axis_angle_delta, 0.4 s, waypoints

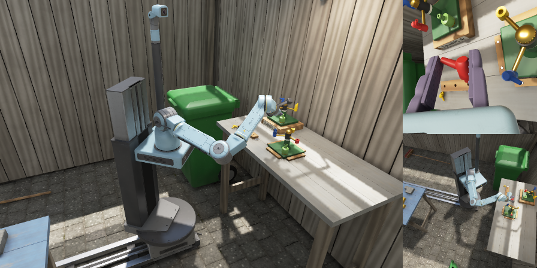R 672 172 231, 43 74 -52, 60 -66 -45, 33. Base. Camera 656 -1247 832, -26 84 -48, 96 30 0

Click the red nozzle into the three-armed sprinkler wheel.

position: 5.3 -4.3 -0.7; rotation: 0.43 -0.82 0.37 22.6; gripper: 0.0
base: 0.0 0.0 0.0
